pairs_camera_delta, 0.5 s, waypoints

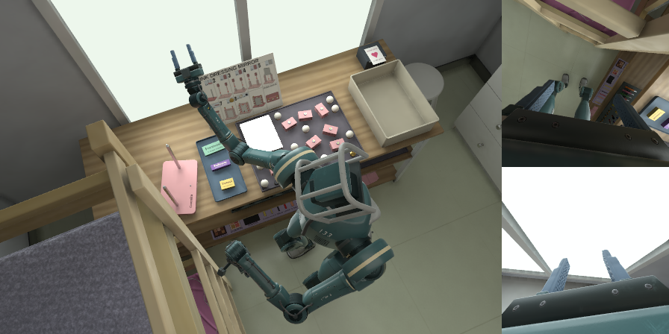R -285 -475 1576, -32 -93 -17, -93 27 26, 62. L -41 384 1562, 6 41 91, -53 -76 37, 110. Base. Camera 1800, -6 -41 -91

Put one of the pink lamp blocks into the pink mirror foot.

R: position x=+131 y=-14 z=+159 rotation rx=-25.1 ry=-4.1 rz=+20.1 | base forward=+0 left=+0 turn_left=+0.0
